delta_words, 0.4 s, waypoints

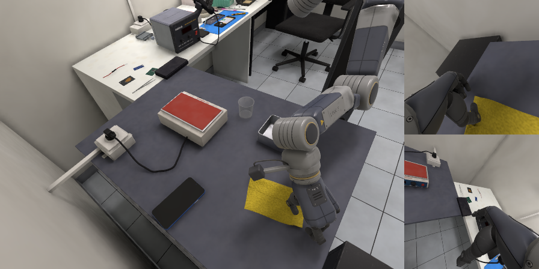R 48 311 962, 0 100 0, -99 0 -10, 96, tips 15 -12 123, 21 106 124, 4 106 125, -13 107 122, -28 104 102. L 170 548 163, 0 100 1, -36 -1 93, 18, tips 17 -24 106, 17 -70 108, 7 -44 74, -10 -40 66, -21 -39 59. Camera 570, -10 76 64, 99 13 0

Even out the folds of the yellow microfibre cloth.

R right 0 tipaway 0 L right 1 down 27 away 3 ccw 1 open 1t500500500i500500500m500500500r500500500l500500500
